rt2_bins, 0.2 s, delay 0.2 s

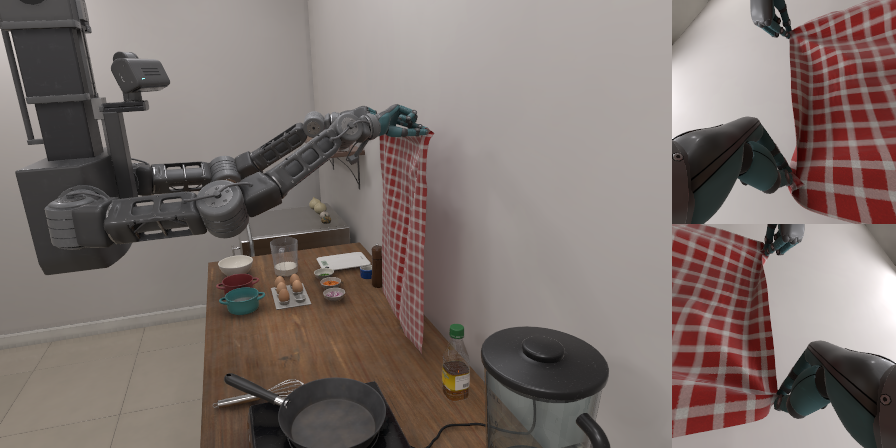R 885 -167 678, 92 -30 -27, 39 79 47, 0, tips 15 39 125, 17 52 126, 6 45 63, -10 44 56. L 882 183 658, 91 29 -28, -40 79 -47, 0, tips 13 -41 124, 17 -50 125, 7 -45 63, -10 -43 55. Base. Camera 394 -1353 827, 19 93 -30, 97 -22 -5

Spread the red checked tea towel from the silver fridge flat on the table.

0 132 128 125 128 127 125 255 128 128 128 128 128 128 128 128 128 128 128 128 132 128 124 129 125 130 255 128 128 128 128 128 128 128 128 128 128 128 128 128 128 128
